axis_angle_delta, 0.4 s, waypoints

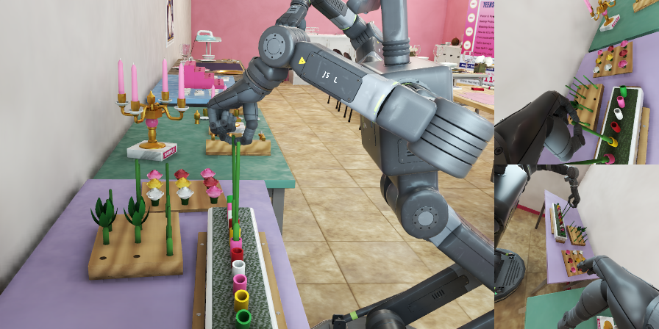R 290 -329 397, 0 0 -100, 50 86 0, 96, tips 15 -12 123, 21 106 124, 4 106 125, -13 107 122, -28 104 102. L 439 342 256, 7 6 -100, -82 57 -2, 0, tips 18 -34 107, 19 -52 108, 7 -45 64, -10 -42 57, -22 -41 52. Base. Camera 385 1259 501, 2 -96 -29, -100 -3 3

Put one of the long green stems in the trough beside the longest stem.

right position: 0.0 0.0 0.0
left position: -0.3 0.0 -1.1; rotation: 0.20 -0.98 0.00 1.3; thumb: 0.0 -0.4 -0.2; index: 0.1 0.5 -0.3; middle: 0.0 0.0 0.0; ring: 0.0 0.0 0.0; little: 0.0 0.0 0.0
base: 0.0 0.0 0.0
